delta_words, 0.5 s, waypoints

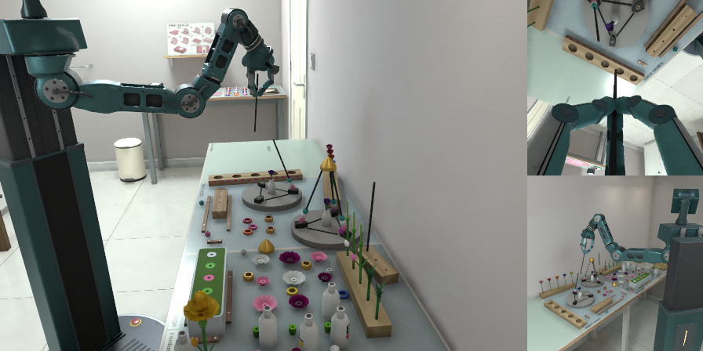R -29 224 1317, -7 93 35, -100 -5 -8, 0, tips 0 -8 152, 6 4 152, -8 5 152. Base. Camera 620, -1 36 93, 100 3 0

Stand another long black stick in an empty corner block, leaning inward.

R right 1 down 1 away 1 tipaway 0 close 1t499510495i487494492m514490490 B578507610
